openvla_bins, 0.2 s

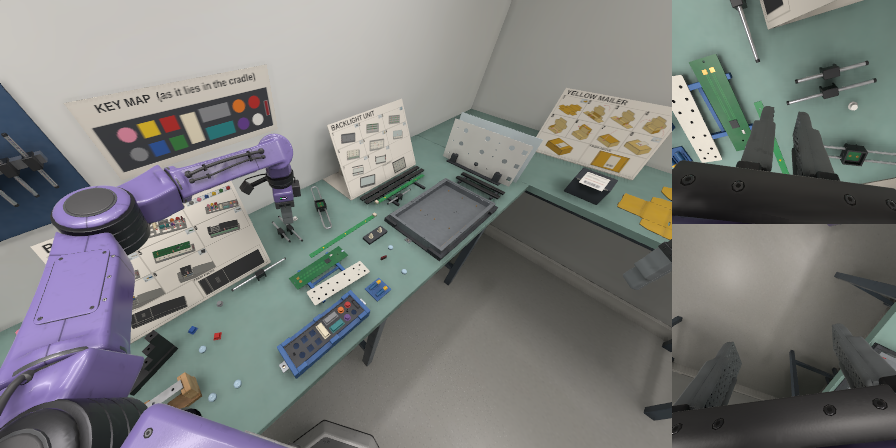R 538 98 394, 0 70 71, -97 -18 17, 94. L -143 -23 732, 0 70 72, -23 -70 68, 22. Base. Head 14 46. Camera 1515, 0 -70 -72

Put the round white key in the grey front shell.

128 128 128 128 128 128 255 128 128 128 128 128 128 59 164 127 115 128 128
